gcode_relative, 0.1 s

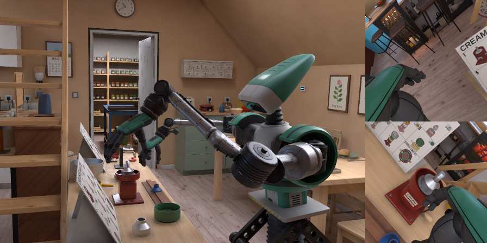R 406 -545 170, 2 -2 -100, 95 31 1, 64, tips 15 7 125, 24 87 126, 7 87 126, -10 41 65, -21 39 59. L 603 135 362, 0 0 -100, -100 0 0, 96, tips 15 12 123, 21 -106 124, 4 -106 125, -13 -107 122, -28 -104 102. Base. Camera 731 1149 598, -27 -95 -12, -96 27 2

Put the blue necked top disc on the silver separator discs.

T1 G91 G1 X-7.8 Y-3.0 Z-16.8 A0.2 B0.0 C0.4 S64.5
T1 M100 (ring) -0.2 -1.0 1.0
